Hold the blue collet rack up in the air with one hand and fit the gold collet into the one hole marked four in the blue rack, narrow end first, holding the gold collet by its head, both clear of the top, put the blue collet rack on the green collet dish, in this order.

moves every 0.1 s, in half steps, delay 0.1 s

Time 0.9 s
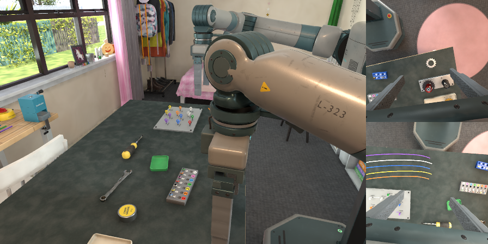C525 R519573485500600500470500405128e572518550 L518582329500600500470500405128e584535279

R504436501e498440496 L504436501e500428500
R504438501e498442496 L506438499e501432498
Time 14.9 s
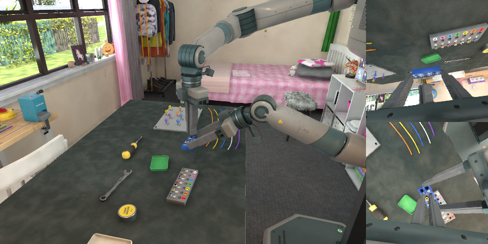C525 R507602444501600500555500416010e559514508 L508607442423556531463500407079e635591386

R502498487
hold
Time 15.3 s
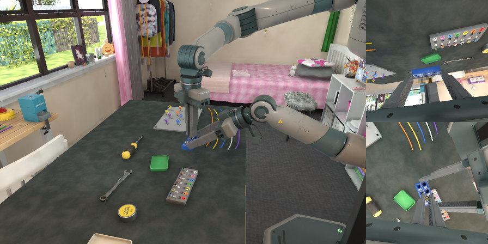C525 R507602441501600500561500421010e559514505 L508607442423556531463500407079e635591386

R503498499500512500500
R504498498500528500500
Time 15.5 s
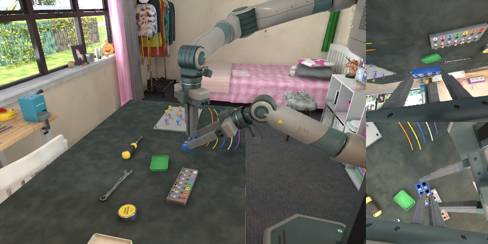C525 R507602441501600500561500421010e559514505 L508607442423556531463500407079e634591386

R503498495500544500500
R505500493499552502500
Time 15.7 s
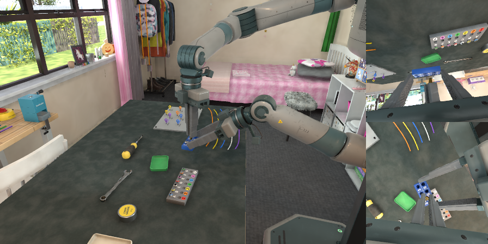C525 R507602440501600500554500416010e559514504 L508607442423556531463500407079e634591386

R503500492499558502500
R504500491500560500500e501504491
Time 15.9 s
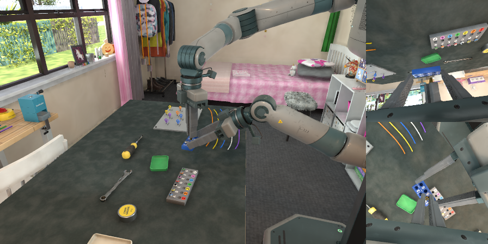C525 R507603440501600500541500409010e559515504 L508607442423556531463500407079e634591386

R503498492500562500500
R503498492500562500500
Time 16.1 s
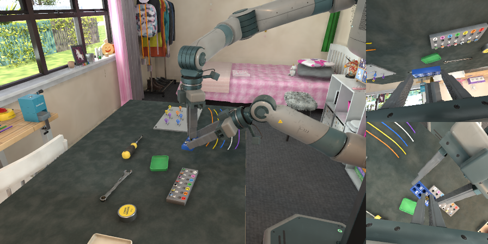C525 R507603439501600500524500403010e559516504 L508607442423556531463500407079e634591386

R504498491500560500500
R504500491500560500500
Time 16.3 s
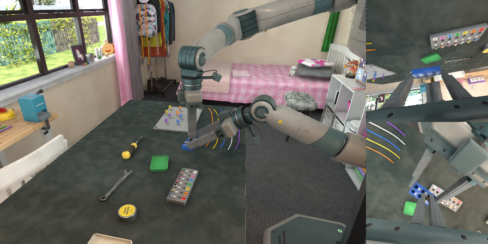C525 R507603438501600500506500400010e559516503 L508607442423556531463500407079e634591386

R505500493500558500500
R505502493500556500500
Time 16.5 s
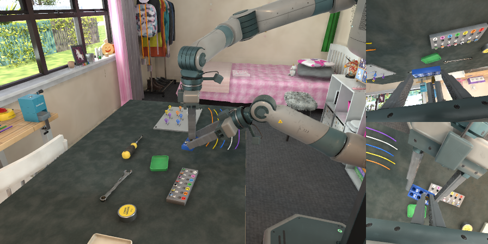C525 R507603438501600500489500401010e559516503 L508607442423556531463500407079e634591386

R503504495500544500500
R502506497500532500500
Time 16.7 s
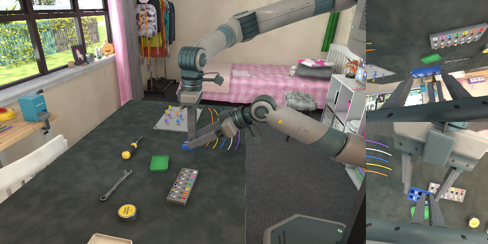C525 R508603437501600500473500404010e559517502 L508607442423556531463500407079e634591386

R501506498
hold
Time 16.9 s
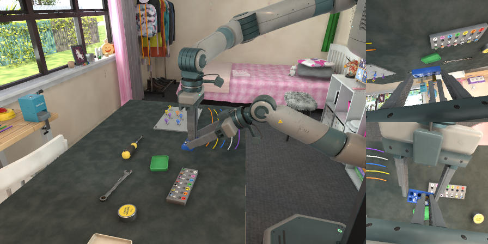C525 R508604437501600500465500406010e560518501 L508607442423556531463500407079e634591386

hold
hold
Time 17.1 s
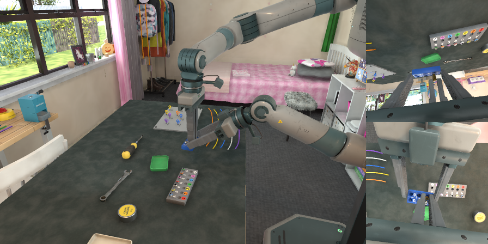C525 R507604437501600500464500407010e560519501 L508607442423556531463500407079e634591386

R502502501499500502506
R502506501e498500496
R501508503
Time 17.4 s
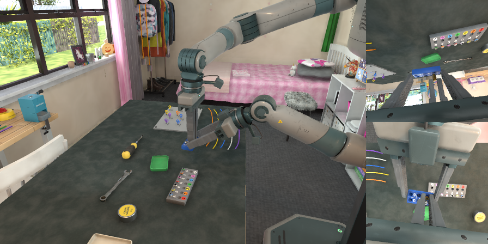C525 R507604437501600500464500407010e560519501 L508607442423556531463500407079e634591386

R499508502
R498504503
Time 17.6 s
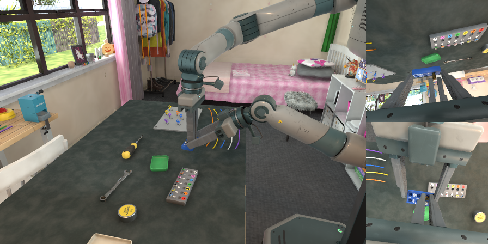C525 R507605437500600499463499407010e560519501 L508607442423556531463500407079e634591386

R499502502
hold
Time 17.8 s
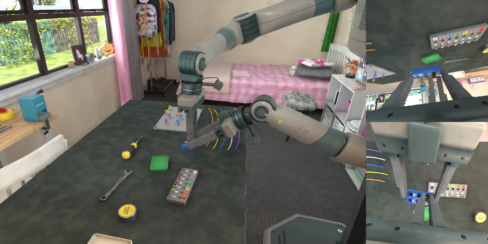C525 R507606437500600499463499407010e560519501 L508607442423556531463500407079e634591386

R502500501
R503502499502502501500
